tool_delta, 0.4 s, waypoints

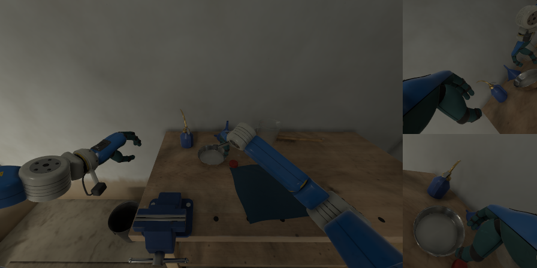R 109 454 510, -2 99 17, -6 -17 98, 56, tips 15 11 124, 21 83 125, 4 83 125. L -235 336 371, 21 79 58, -27 62 -74, 33, tips 15 -23 124, 21 -71 125, 4 -71 125. Base. Head 0 35. Camera 1432, 0 58 81, 100 0 0

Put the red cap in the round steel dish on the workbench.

R452485510512497521501t500499500i500501500m500500500 L500500500500500500500t500501500i500500500m500501500 B500500500 E501501
